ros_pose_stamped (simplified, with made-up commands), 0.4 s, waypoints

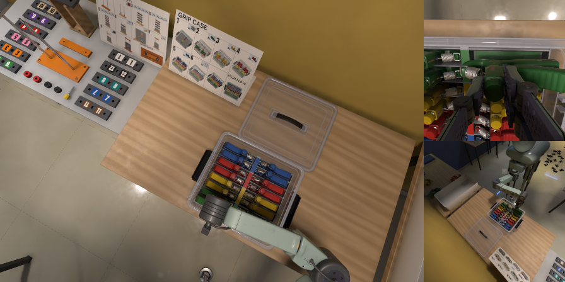R 575 314 178, 0 -6 -100, -1 100 -6, 22. Base. Camera 598 346 1090, 22 12 -97, 46 -89 0
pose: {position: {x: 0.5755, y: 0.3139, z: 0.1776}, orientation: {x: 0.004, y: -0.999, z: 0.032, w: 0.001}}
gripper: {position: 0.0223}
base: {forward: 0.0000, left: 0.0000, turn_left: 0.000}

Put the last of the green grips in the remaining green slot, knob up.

pose: {position: {x: 0.5747, y: 0.3137, z: 0.1101}, orientation: {x: 0.004, y: -0.999, z: 0.032, w: 0.001}}
gripper: {position: 0.0131}
base: {forward: 0.0001, left: 0.0002, turn_left: 0.000}
